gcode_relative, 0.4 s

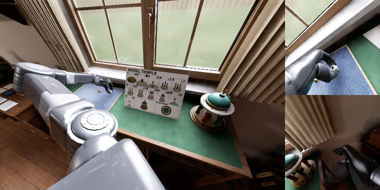R 627 -196 199, 1 80 -60, 100 -4 -4, 96, tips 15 -12 123, 21 106 124, 4 106 125, -13 107 122, -28 104 102. L 197 769 50, 0 0 -100, -75 -66 0, 17, tips 15 -30 124, 24 -62 125, 6 -62 125, -10 -41 58, -21 -40 52. Base. Head 54 41. Camera 71 70 582, 41 61 -68, 80 -59 -5

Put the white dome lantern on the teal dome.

T2 G91 G1 X1.6 Y-10.9 Z24.3 A0.0 B0.0 C-0.5 S2.1
T2 M100 (ring) -0.4 -0.8 -0.9
T2 M100 (little) -0.5 -1.3 -0.1
